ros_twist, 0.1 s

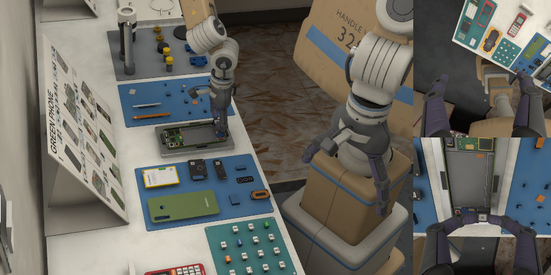R 127 -376 29, -2 -4 -100, -49 -87 4, 16, tips 0 -17 130, 0 16 130. L 386 136 416, 0 0 -100, 0 -100 0, 126, tips 0 75 146, 0 -74 147. Base. Camera 1002 404 1096, -53 -49 -69, -72 69 6

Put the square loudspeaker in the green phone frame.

right_twist: {linear: {x: 0.001, y: -0.001, z: -0.034}, angular: {x: 0.00, y: 0.00, z: 0.00}}
right_gripper: {position: 0.001}
right_thumb: {thumb_x: 0.000, thumb_y: 0.000, thumb_z: 0.000}
right_index: {index_x: 0.000, index_y: 0.000, index_z: 0.000}
left_twist: {linear: {x: 0.000, y: 0.000, z: 0.000}, angular: {x: 0.00, y: 0.00, z: 0.00}}
left_gripper: {position: 0.126}
left_thumb: {thumb_x: 0.000, thumb_y: 0.000, thumb_z: 0.000}
left_index: {index_x: 0.000, index_y: 0.000, index_z: 0.000}
cmd_vel: {linear: {x: 0.000, y: 0.000}, angular: {z: 0.00}}
